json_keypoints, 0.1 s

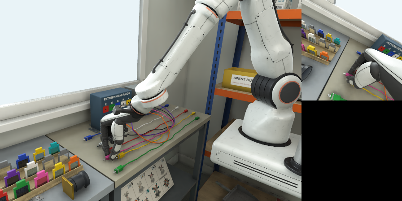R 490 356 21, 2 15 -99, 99 -12 0, 0, tips 21 50 177, 23 78 178, 9 62 103, -14 57 92, -30 56 83. Base. Camera 6 783 427, 56 -77 -30, -79 -60 6
{"arm": {"points": [487.7, 337.1, 139.6, 479.9, 356.8, 21.0, 499.8, 354.5, 21.0], "thumb": [21.2, 49.7, 176.7], "index": [23.4, 77.6, 177.7], "middle": [9.1, 61.8, 103.2], "ring": [-13.9, 57.2, 91.6], "little": [-30.0, 55.9, 82.8]}, "base": [0.0, 0.0, 0.000]}

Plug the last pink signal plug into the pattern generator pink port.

{"arm": {"points": [487.4, 336.8, 135.0, 480.4, 356.3, 16.4, 500.5, 353.9, 16.5], "thumb": [24.2, 75.7, 167.8], "index": [26.9, 56.0, 168.9], "middle": [9.1, 61.8, 98.4], "ring": [-13.9, 57.0, 87.7], "little": [-29.2, 56.7, 79.3]}, "base": [0.1, 0.0, 0.000]}
